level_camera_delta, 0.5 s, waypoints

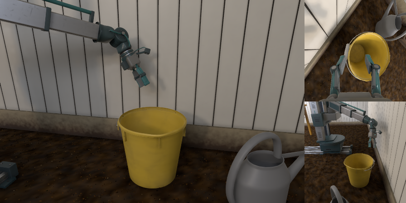R -40 237 950, 48 87 -15, 38 -36 -85, 54. Camera 615, 0 32 95, 100 0 0

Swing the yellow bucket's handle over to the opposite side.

R508570522502522485500
